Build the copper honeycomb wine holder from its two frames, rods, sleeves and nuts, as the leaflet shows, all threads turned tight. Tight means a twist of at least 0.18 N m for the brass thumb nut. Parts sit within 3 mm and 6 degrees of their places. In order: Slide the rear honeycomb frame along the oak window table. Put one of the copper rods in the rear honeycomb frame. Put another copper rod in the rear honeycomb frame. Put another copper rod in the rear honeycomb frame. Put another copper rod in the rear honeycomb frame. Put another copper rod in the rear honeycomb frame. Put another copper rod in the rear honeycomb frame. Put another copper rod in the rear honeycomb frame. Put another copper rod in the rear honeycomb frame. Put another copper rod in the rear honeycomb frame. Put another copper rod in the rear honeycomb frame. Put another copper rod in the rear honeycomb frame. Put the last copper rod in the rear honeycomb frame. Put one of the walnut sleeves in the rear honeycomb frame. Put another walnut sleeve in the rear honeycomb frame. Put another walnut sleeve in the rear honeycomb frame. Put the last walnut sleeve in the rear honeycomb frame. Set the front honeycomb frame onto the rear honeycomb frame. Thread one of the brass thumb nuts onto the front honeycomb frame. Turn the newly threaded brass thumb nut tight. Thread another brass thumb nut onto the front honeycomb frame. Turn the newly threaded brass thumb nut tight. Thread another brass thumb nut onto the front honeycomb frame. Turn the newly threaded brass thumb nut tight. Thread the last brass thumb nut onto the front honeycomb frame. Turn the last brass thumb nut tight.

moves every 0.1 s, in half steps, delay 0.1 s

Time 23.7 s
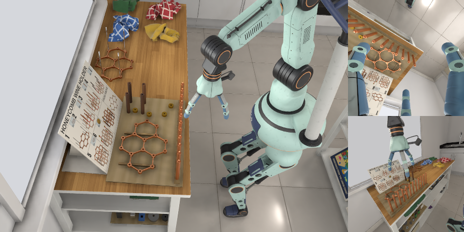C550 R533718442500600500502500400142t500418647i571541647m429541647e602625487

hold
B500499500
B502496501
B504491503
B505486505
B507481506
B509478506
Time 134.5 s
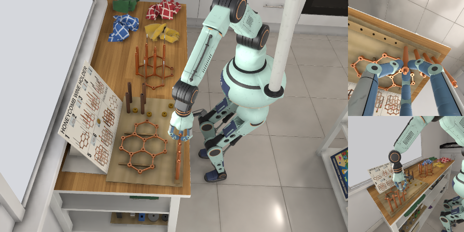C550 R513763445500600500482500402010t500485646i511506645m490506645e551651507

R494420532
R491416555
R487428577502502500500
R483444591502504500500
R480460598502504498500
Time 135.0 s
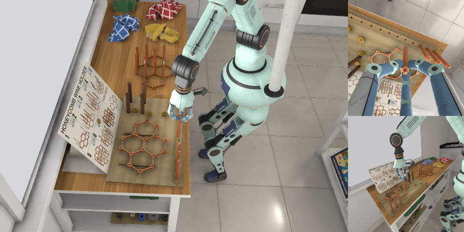C550 R511743459500600500481500402010t500485646i511506645m490506645e557638523

R479470602502506498500
R479478604502506500500
R479482608500506500500
R479484608500506500500
R479484608502506500500
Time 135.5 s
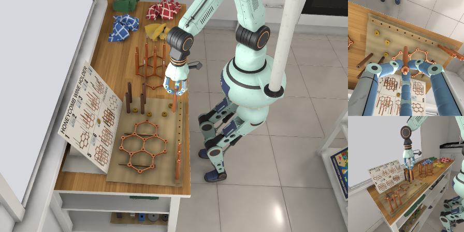C550 R506736487500600499476499403010t500485646i510506645m490506645e563630540

R481484606504506500500
R481484606502506500500
R479484604502506500500
R477484606502506500500
R479484606502506498500
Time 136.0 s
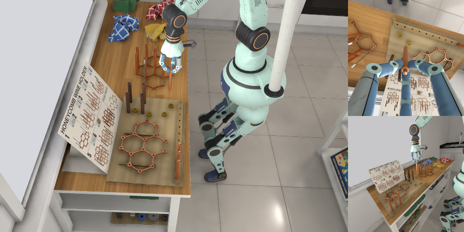C550 R501732516500600499471499404010t500485646i510506645m490506645e570626551

R479484608502506500500
R479484608502506500500
R479484606502506500500
R479484606504506500500
R479484608504506500500
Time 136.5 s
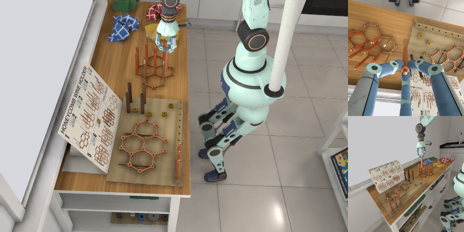C550 R496727545500600499466499406010t500485646i510506645m490506645e573625555

R477484606502506500500
R477484606502506500500
R477484608502506500500
R479484608502506500500
R479484608502506500500
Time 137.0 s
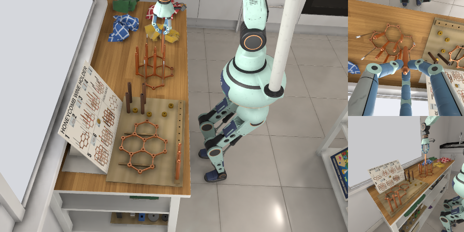C550 R490723575500600499460499408010t500485646i510506645m490506645e568626559

R479486606502506498500
R478490610504506499500
R477500608504506500500i491494495m509494495
R479516604502506500500
R480536598502506500500
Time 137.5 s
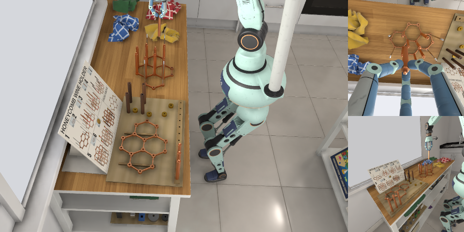C550 R485720604501600500455500411010t500485646i511506645m490506645e557631569

R482562584502506500500
R486582565502506502500
R491598541502504502500
R495606524502504500500
R497606510
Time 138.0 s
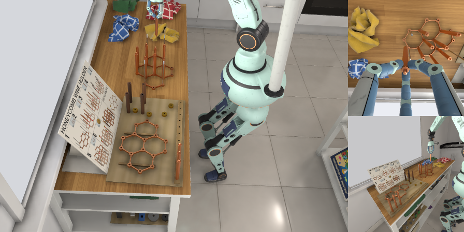C550 R482740622500600500451500413010t500485646i511506645m489506646e545639580

R498600504
R498586500
R500568498
R500548498
R500530500
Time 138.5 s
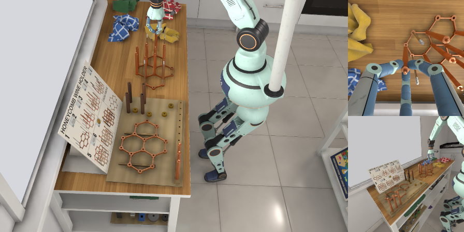C550 R482763623501600500450500413010t500485646i511506645m489506646e537647584

R500514500
hold
hold
R500504500
R500508498
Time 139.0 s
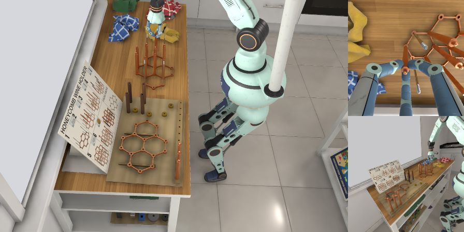C550 R482766623500600500450500413010t500485646i511506645m489506646e536648585

R500508498
hold
hold
hold
R502502500
hold
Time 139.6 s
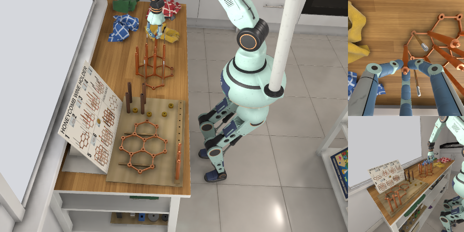C550 R482768622500600500450500413010t500485646i511506645m489506646e536648585

R502502502
R500504500
R500506500
R500508500
R500510500
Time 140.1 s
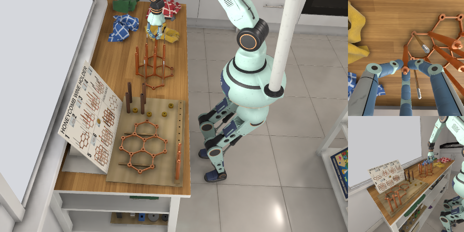C550 R482769623500600500450500413010t500485646i511506645m489506646e535649585

R500510500
R500506500
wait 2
Rt500504498i495497498m505497498
Rt500499500i499500500m501500500
R500500500t500498500i502501500m498501500
R500496500t500496500i504502500m496502500
R500480500t500490500i510506500m489506500
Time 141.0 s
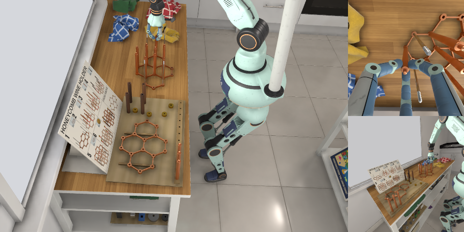C550 R482770622500600500450500413015t500483646i512507646m488507646e535649585

R500460496t500488500i512507500m488507500
R504442482t500492501i509505501
R507436463i505503501m495503501
R512444433
R515458409
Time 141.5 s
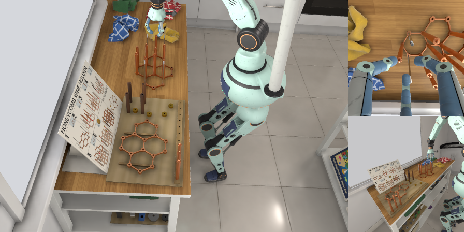C550 R483756614500600501450500413039t500472647i523514647m476514647e542641578

R519474396498496500500
R519488392498494500500i501500500
R519496392500494500500
R519500394498494498500
R519504394498492498500
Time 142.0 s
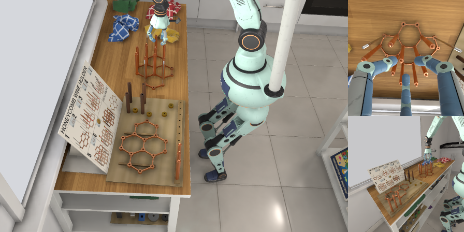C550 R488753585500600501454501411040t500472647i524514647m476514647e551633565

R519504394498492500500
R519504392498494500500
R519504392498494500500
R519504394498492500500
R517504391498492500500
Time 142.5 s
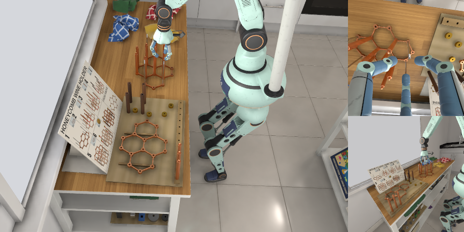C550 R493754556500600501461501408040t500472647i524514647m476514647e556631555

R519504392498494500500
R519504394498494500500
R517504391498492500500
R517504391498492500500
R517504391498494500500
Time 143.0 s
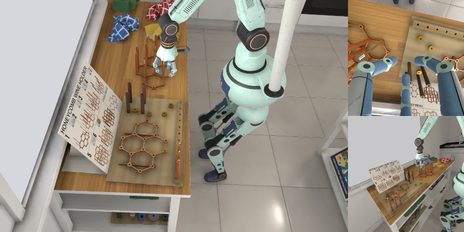C550 R498755526500600501467501406040t500472647i524514647m476514647e557631547

R519504392498494500500
R519504392496494500500
R517504393496494500500
R517504393498492498500
R517504391498492498500
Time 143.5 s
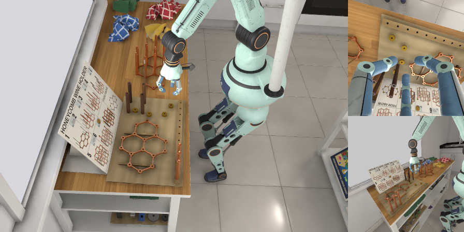C550 R503756497500600501473501404040t500472647i524514647m476514647e554634536

R518504389498494500500
R519504392498494500500
R519504392498492500500
R519506392498492500500
R519506394498494500500
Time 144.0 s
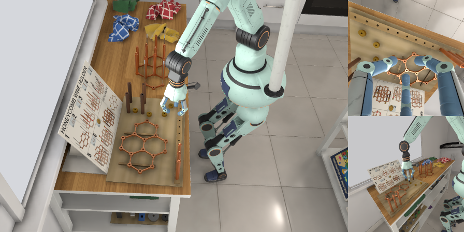C550 R508757467500600501479501402040t500472647i524514647m476514647e552641521

R519504392498494500500
R517504397
R516506403498498500500
R514506419
R512506437
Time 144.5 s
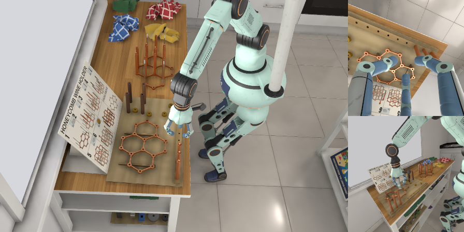C550 R512758440500600501482501402040t500472647i524514647m476514647e551652505

R507510461
R502514480
R501510494
hold
hold
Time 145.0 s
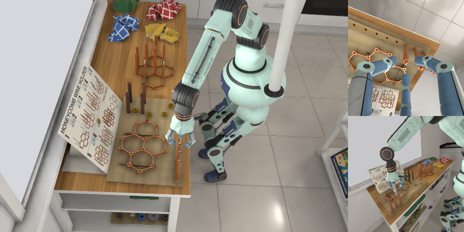C550 R513760435500600500482500402040t500472647i524514647m476514647e551656501

R500528500t500507500i495497500m506497500
R498550498t500513500i489494500m511494500
R498544498t500513500m511494500
R500524500t500507500i490495500m507496500
Rt500505499i495497499m505497499
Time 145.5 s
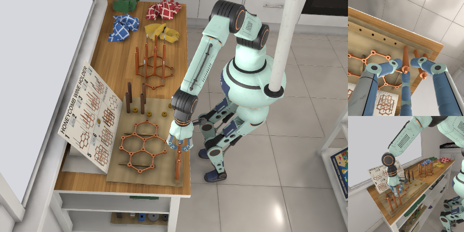C550 R513769435500600500482500402016t500485647i514508647m486508647e549660499

Rt500504498i497498498m504498498
Rt500508497i494496496m508495496
Rt500510496i489494494m512493494
Rt500509496i489494494m512493494
hold
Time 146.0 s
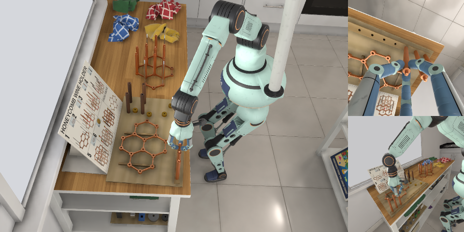C550 R513769435500600500482500402010t500488646i512507646m489507646e549660499

Rm510493494
Ri491495495m510494494
Rt500507496
R500498500m509494495
R500484500
R500468504t500508496i490495495m510493494
R499464524i489495494m511493494
R498470550t500509496
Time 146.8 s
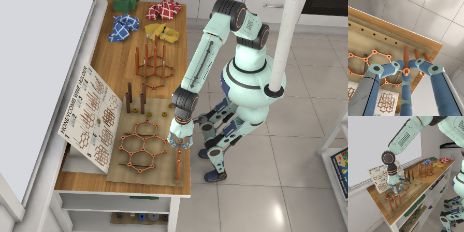C550 R513764437500600500482500402010t500488646i512507646m489507646e550656501

R495480576500502500500
R494488596
R493494604502504500500
R493496606502508500500
R495498606500508500500
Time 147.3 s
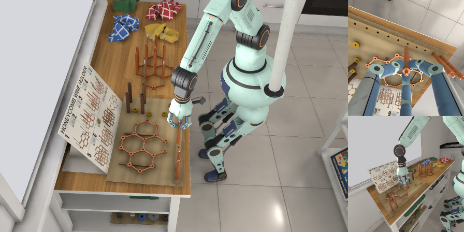C550 R512760462500600500479500402010t500488646i511507646m488507646e552643517

R495500604500508500500
R493500604502508498500
R493500604502508498500
R493500604502506500500
R495500604502506500500
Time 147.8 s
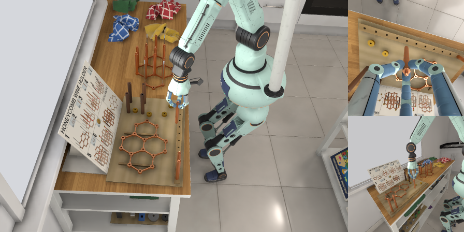C550 R511760491500600499472499404010t500488646i511507646m488507646e555635532

R495498604502508500500
R494498602502508500500
R493500604502508500500t500508496i490495495m511494494
R493500604502508500500
R495500604502508500500
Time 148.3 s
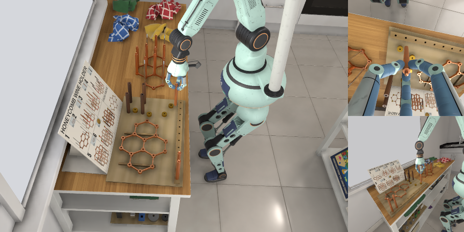C550 R509760519500600499465499406010t500488646i511507646m489507646e559630545

R493500604502508500500
R493500604502506500500
R493500606502506500500
R493500606502508500500
R493500604502508500500
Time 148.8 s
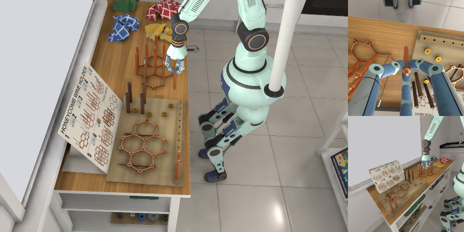C550 R508760548500600499459499409010t500488646i512507646m489507646e561628554

R493500604502508500500
R493500604504508499500
R493500606504508499500
R491502606502506500500
R492504600502506500500
